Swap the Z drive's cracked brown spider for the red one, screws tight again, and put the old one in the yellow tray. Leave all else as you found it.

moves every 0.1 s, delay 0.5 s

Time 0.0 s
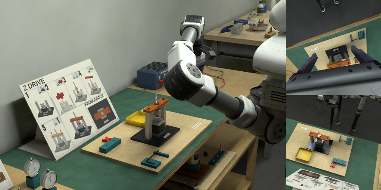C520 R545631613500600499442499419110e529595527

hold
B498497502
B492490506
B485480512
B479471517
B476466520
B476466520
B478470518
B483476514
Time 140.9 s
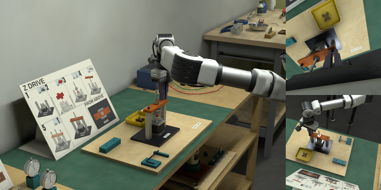C520 R522655648500600500587500550007e535596558

R499499500500561501500
R499499500500560501500
R499499500500560501500
R499499500500561501500
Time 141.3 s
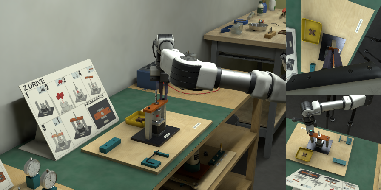C520 R522655648500600500597500475007e534599558

R499499500500561501500
R499499500500561501500
R499499500500561501500
R500499500500561501500
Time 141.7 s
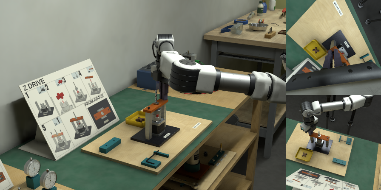C520 R522655648500600500541500409007e534602558

R500499499500557501510
R500499499500536501509
R500499499500514500500
hold
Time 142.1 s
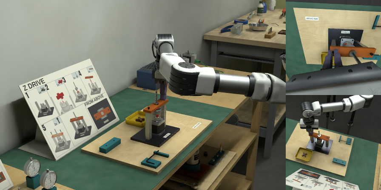C520 R522655648500600500454500411007e533604558

hold
hold
R500500500500495500500
R500500500500475500500e500501500
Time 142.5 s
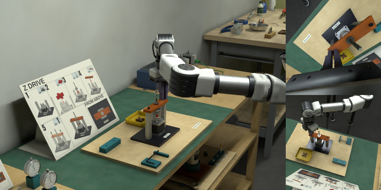C520 R522655648500600500414500448012e533605558

R500500500500453500500
R500500501500442499500
R500500500500439499500
R500501500500439499500
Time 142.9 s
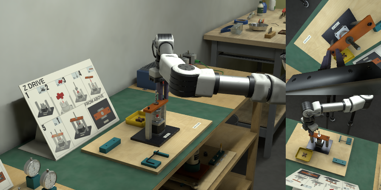C520 R522655648500600500418500443016e533605558

R500500500500439499500
R500500500500439499500e500498501
R500500500500440500500
R500500500500440500500
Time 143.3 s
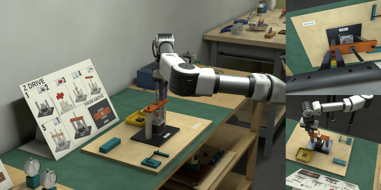C520 R522655648500600500478500403016e533604558

R500500500500439499500
R500500500500439499500
R500500500500439499500
R500500500501439500500
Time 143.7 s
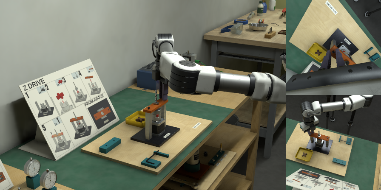C520 R522655648500600500570500429016e534602558

R500500500500439500500
R501500500500440499500
R500500500500440499500
R500500499500439500500
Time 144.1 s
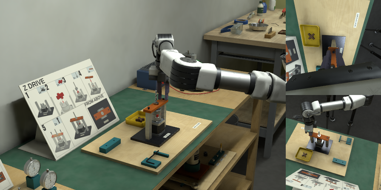C520 R522655648500600500600500500016e534599558

R500499500500439500500
R500500500500440500500e502492499
R500500500500440499500
R500500500500439499500
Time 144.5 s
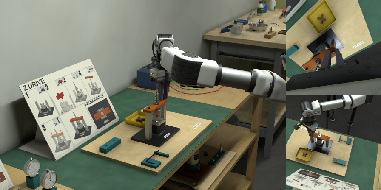C520 R522655648500600500554500584016e535595558

R500500500500439500500
R501500500500439500500
R500500500500444499500
R500500500500464499500
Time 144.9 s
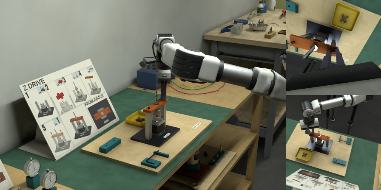C520 R522655648500600500479500598016e536591558

hold
R500500500500498500500
R500500500
R500500500500500500484
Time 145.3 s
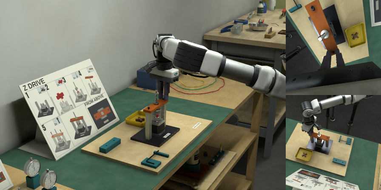C520 R522655648500600500408500540016e537585559

hold
hold
hold
R500500500500504500500
R500500500500525500500
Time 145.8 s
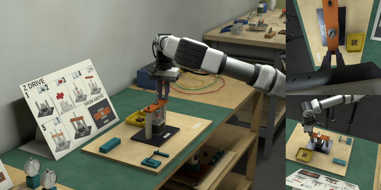C520 R522655648500600500406500535014e538584559

R500500500500547501500e496514497
R500500500500558501500
R500500500500560500500
R500500500500560500500
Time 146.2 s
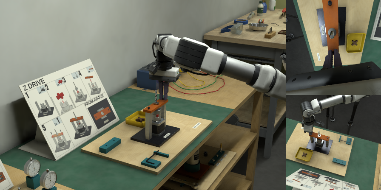C520 R522655648500600500407500537006e538585559

R500500500500560501500
R500500500500559501500
R500500500500556500510
R500500500500536500500
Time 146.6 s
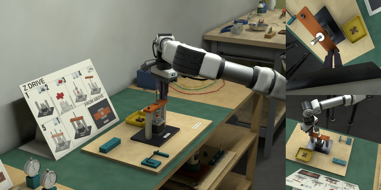C520 R522655648500600500459500591007e536590559

hold
hold
hold
hold
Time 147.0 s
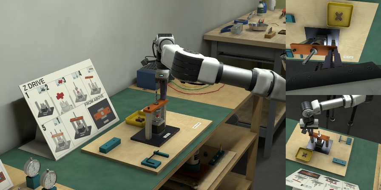C520 R522655648500600499541501591007e535594559

R500500500500501500500
hold
hold
R500500500500478500500
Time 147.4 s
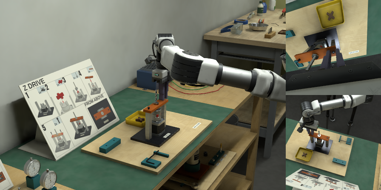C520 R522655648500600500552500586016e535595558

R500500500500457500500
R500500500501449500500
R500500500501449499500
R500500500500448499500
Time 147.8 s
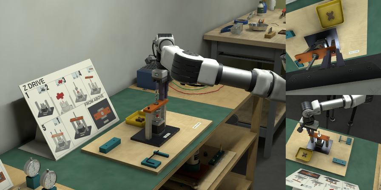C520 R522655648500600500550500587016e535595558

R500500500500452499500
R500500500500470500500
R500500500500489500500
hold
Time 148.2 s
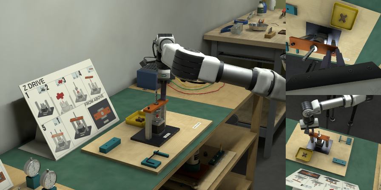C520 R522655648500600500487500599016e536591558

R500500500
R500500500500500500484
hold
hold
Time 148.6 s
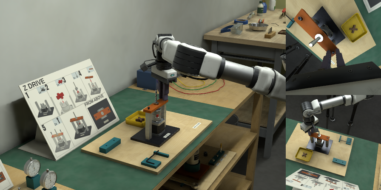C520 R522655648500600500444500583016e536588559

hold
hold
hold
R500500500500504500500
R500500500500524500500e498507498
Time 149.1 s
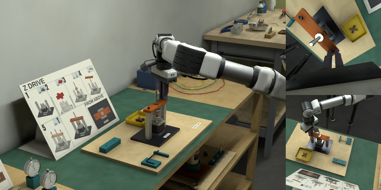C520 R522655648500600500444500583007e536588559

R500500500500546501500
R500500500500557501500
R500500500500558501500
R500500500500559500500
R500500500500559500500
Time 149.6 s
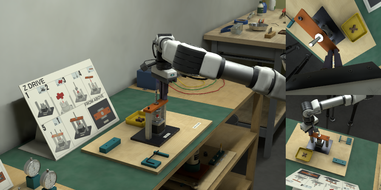C520 R522655648500600500456500590007e536589559

R500500499500559501500
R500501499500559501500
R500501499500559500500
R500501500500559500500
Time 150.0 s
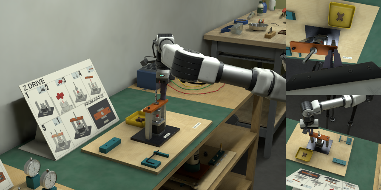C520 R522655648500600500538500593007e535594558

R499501500500559501500
R500501500500559501500
R500501500500559501500
R500501500500559500500
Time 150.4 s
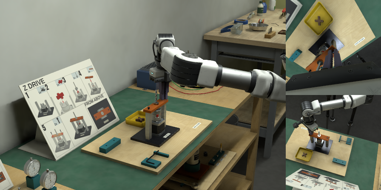C520 R522655648500600500598500521007e534597558

R500501500499559500500
R500501500499559501500
R501501500500559501500e499509499
R501501500500559501500
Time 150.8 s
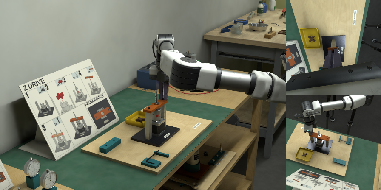C520 R522655648500600500579500439006e534600558

R500501499500559500500
R500501499499560500500
R500501499500559501500
R500501499500555501510
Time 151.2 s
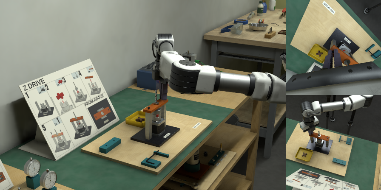C520 R522655648500600500515500401006e533603558

R500501500500535500509
R499501500500513500500
hold
hold
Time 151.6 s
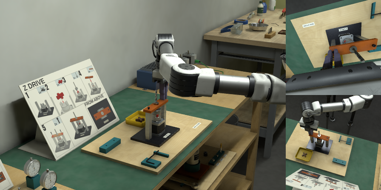C520 R522655648500600500435500424007e533605558

hold
hold
hold
R500500500500476500500
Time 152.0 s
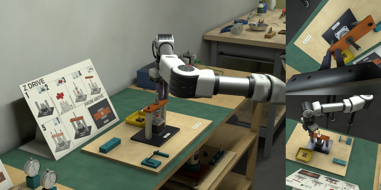C520 R522656647500600500415500448016e533606558

R500500500500452500500
R500500500500442499500
R500500500500442499500
R500500500500442499500e500499500
R501500500500442499500
R500500500500442499500
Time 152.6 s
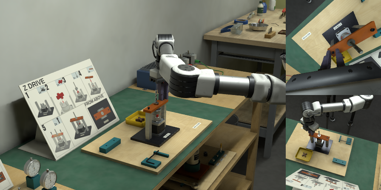C520 R522655647500600500437500422016e533605558

R500500500500442500500
R500500500500441500500
R500500500500441499500
R500500500500442499500
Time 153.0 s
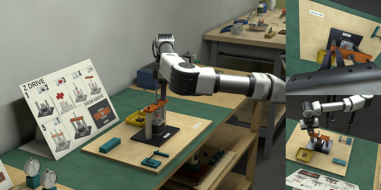C520 R522655648500600500517500402016e533603558

R500500500500442500500
R500500500500442500500
R500500500501442500500
R500500500501441499500
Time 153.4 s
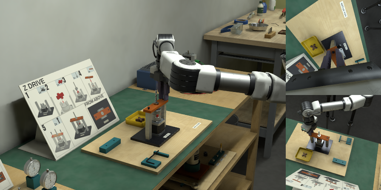C520 R522655648500600500586500449016e534601558

R500500500500441499500e501495500
R500500500500442499500
R500500500500442500500
R500500500500442500500
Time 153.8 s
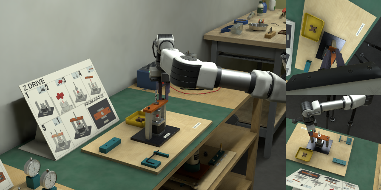C520 R522656647500600500591500542016e534597558

R500500500500442499500
R500500500500442499500
R500500500500445500500
R501500500500465500500
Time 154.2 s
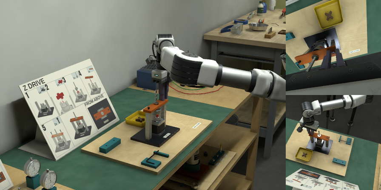C520 R522655647500600500527500596016e535594558

hold
R500500500
R499500500500500500500
hold
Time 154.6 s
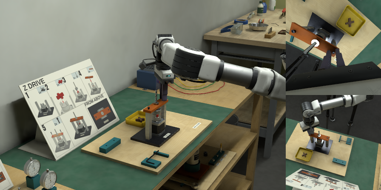C520 R522656648500600500455500589016e536590558

R500500500500500500484
hold
hold
hold
hold
